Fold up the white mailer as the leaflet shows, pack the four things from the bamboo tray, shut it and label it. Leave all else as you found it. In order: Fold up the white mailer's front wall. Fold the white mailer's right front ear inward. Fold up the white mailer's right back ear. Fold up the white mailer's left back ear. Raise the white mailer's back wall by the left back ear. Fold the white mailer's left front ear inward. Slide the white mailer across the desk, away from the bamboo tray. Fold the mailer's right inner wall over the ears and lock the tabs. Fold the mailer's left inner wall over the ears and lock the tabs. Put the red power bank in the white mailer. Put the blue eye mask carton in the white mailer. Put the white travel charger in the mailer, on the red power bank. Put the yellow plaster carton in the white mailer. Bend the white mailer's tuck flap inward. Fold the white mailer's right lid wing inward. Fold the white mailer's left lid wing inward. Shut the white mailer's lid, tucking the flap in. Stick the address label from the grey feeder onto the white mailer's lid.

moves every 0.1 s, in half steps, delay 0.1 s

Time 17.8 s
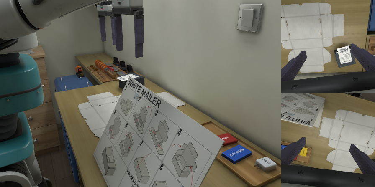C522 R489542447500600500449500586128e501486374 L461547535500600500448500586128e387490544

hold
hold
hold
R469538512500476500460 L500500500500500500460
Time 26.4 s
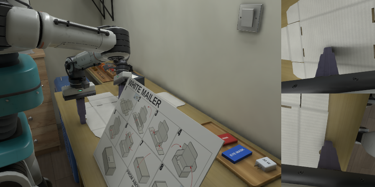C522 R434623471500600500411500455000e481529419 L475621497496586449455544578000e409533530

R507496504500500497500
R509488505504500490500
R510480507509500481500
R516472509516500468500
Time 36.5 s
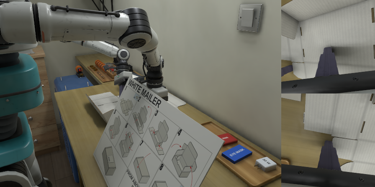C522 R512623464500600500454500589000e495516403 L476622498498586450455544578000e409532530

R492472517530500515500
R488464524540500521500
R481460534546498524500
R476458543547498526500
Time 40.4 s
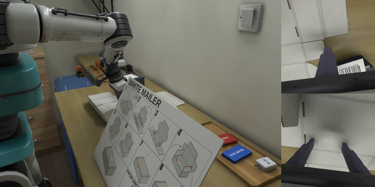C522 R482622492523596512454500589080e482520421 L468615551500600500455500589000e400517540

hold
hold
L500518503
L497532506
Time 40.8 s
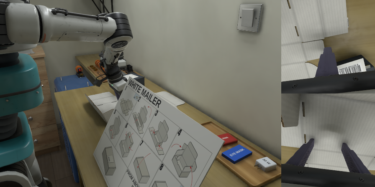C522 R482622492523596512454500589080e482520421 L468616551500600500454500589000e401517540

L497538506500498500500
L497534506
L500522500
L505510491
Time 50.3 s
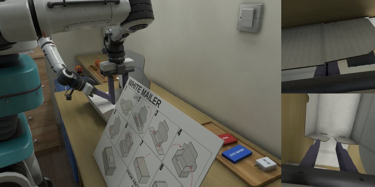C522 R476598468500600500588500547046e497505401 L461618524572558538453500588002e373534545

hold
R501514501 L491536495
R501526501 L489542495e511500497
R501528501 L489542495
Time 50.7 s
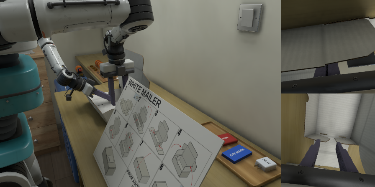C522 R476600468500600500588500547046e497506401 L460619524572558538453500588002e373534544

R503520503
R510518507
R517516514500502500496
R516516515
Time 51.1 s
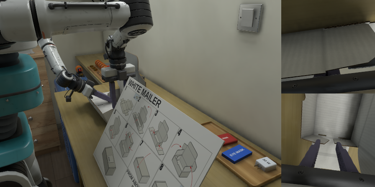C522 R478604469500600500588500547045e496509402 L460620524572558538453500588002e373535544

R513520512
R510522510
R504524504 L493528496493502513524
hold
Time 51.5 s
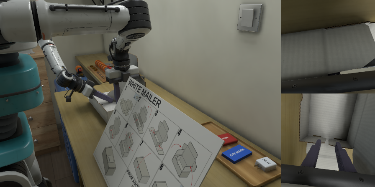C522 R480606472500600501589500546041e495511404 L460620524572559538453500588002e374535544

hold
R499518499
hold
hold
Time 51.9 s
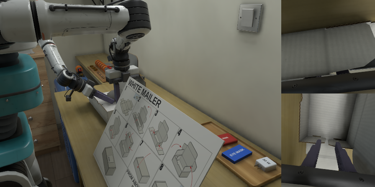C522 R481606472501600501589499546041e495511404 L460620523571560536454501589026e374534544

L492520503496498510500
L482492502491498521500
L475456501484500534500
L477424498481500537500e485404524
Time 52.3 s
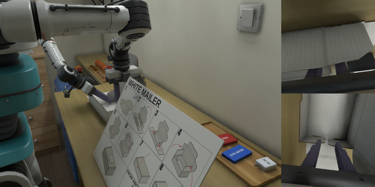C522 R481606472501600501589499546040e495511404 L457618523564569534453500588026e373531545

L470422491480500539474e489404517
L447438489479502543500
L420456485477502547500
L402472482475500550500
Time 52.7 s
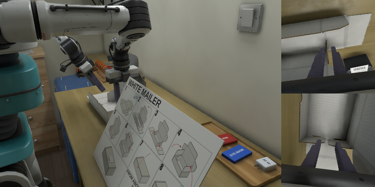C522 R481606472501600501589499546041e495511404 L450604521545587523454500589020e368512549

L396490482475500550500
L416524487480500542500
L443558493483500533500e520508499
L467578500488500524500
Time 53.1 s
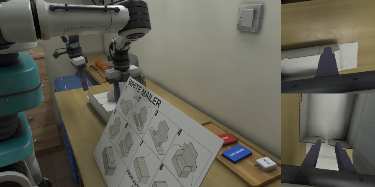C522 R481606472501600501589499546041e495511404 L428604517510599505454500589000e362506549

L492578509493502516500e538536497
L522552529496502510500e535530498
L552520544
L570504536
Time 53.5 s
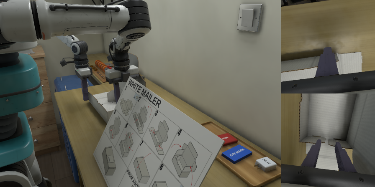C522 R481606472501600501589499546041e495511404 L429617521499600500454500589000e370512549

L577500518500498497500
R498518496497498503500 L576502489496498496500
L565502463491500495500
L545502444489500495500e537506490
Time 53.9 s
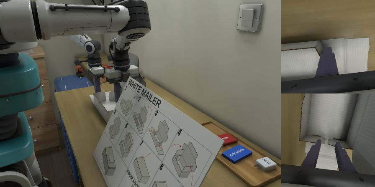C522 R481606472501600501589499546041e495511404 L445617522501600497454503589000e381513547

L526500434488500492500e520506494
L508500433490500493500e504504498
L491502442491500495500e497506500
L489502465494500497500e493504502
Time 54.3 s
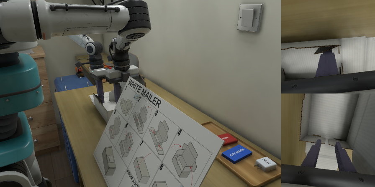C522 R481606472501600500589499546041e495511404 L449617508506599489454512588000e386515546

L495498490e496498502
L500476506
L503448517
L508428527504500496500
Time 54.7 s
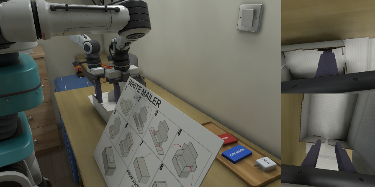C522 R480606472500600500588499547041e495511404 L448613506507599488454514588000e385514546

L508424532510500490540
L511450544522498477500
L516482550534496464500
L517498549538496459500
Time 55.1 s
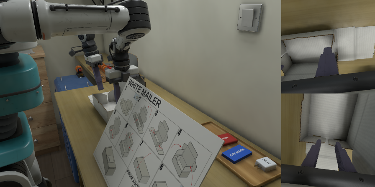C522 R480606472500600501588499547041e495511404 L450600514520598501455509589000e376508548

L515500542537496461500e470516502
L512500525523498475500
hold
hold
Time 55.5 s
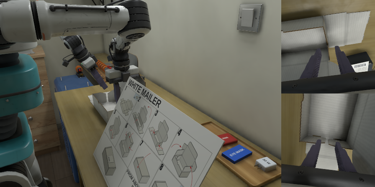C522 R480606472501600501588499547041e495511404 L452599521542588521454500589040e370510549

hold
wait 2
L513538507500500500494
L524576512
L527590512
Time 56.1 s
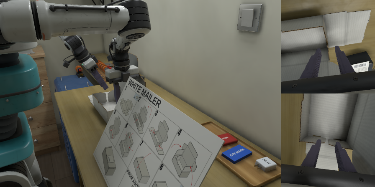C522 R480606472501600501588499547041e495511404 L453603522542588522454500589040e371512549

L524584512500502500496e537536490
L514560505
L506532500500502500470
L504512498
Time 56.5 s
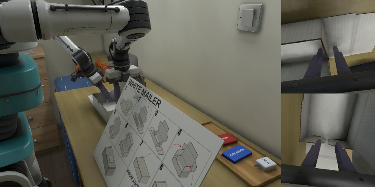C522 R480606472500600500588499547041e495511404 L458620524542588521455500589030e379520547

hold
hold
R498512496
R500482494499492501500
R501452490499482501460
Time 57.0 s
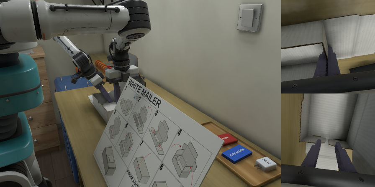C522 R480606472501600501588499547041e495511404 L458621523542588521455500589002e379521547

R505452489500462500500 L499502501500498500500
R505474483500444500500 L500502500
R507492481499438501500 L507502504
R509500481499438501500 L516502507
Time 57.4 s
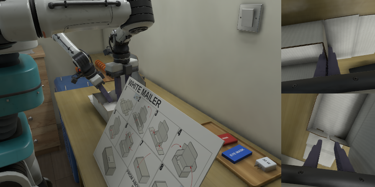C522 R481598469500600500572500569025e497506400 L458621524542588521455500589002e379521547

R507502481500436500500 L519502509
R508502480500436500500 L519502509
R508500480500436500500
R507500481500436500500
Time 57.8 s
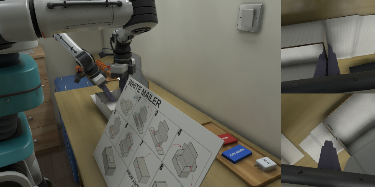C522 R483598465500600500531500595000e499506396 L462621526542588521455500589002e381521546

R507502481500436500500
R507502481500442500500
R504502490499464501500
hold
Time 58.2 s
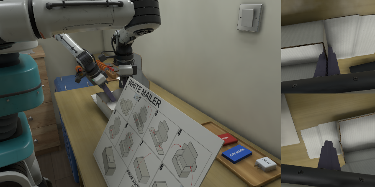C522 R484598461500600501489499599000e501507391 L462621526542588521455500589002e382521546

R500500500499498499500
hold
hold
hold
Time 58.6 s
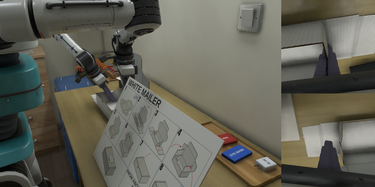C522 R485598460500600500478500598000e500507391 L462621526542588521455500589002e382521546

hold
R500500500
R499498499
hold
R500500500
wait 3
B500500501
B500500502
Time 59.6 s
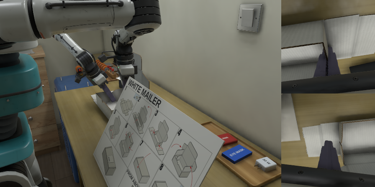C522 R484598460500600500479500598000e501506391 L462621526542588521455500589002e381521546

B500500503
B500500504
B500500505
B500500506
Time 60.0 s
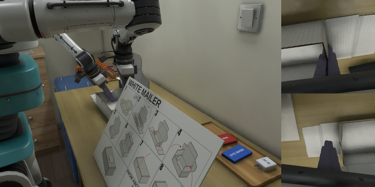C522 R484598461500600500478500597000e501506392 L461621526542588522454500589002e380521546

B500500507
B500500509
B500500510
B500500510
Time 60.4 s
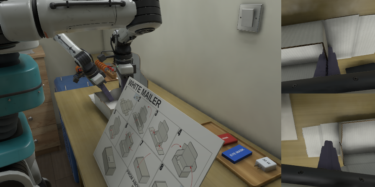C522 R483598463500600500475500597000e501506395 L459621528541588522452500588002e377521546

B500500510
B500500511
B500500513
B500500513
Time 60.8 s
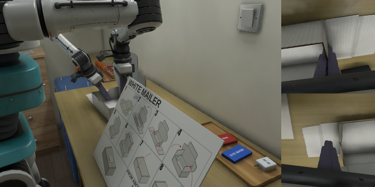C522 R481598466500600500472500596000e502506399 L455621530540588524449500586002e373521546

B500500514
B500500514
B500500515
B500500516
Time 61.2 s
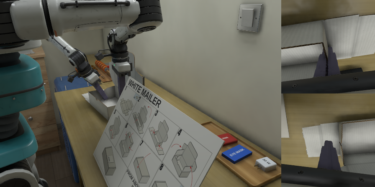C522 R479598470500600500469500595000e502506404 L451621533540588525446500584002e367521545

B500500516
B500500516
B500500517
B500500517
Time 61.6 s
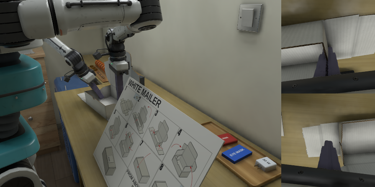C522 R476598475500600500464500593000e503506410 L444621536538588527441500581002e361521544

B500500517
B500500517
B500500518
B500500518
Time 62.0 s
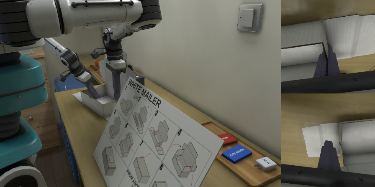C522 R473598479500600500459500591000e503506416 L438621539537588529438500578002e354521543

B500500518
B500500517
B500500517
B500500517
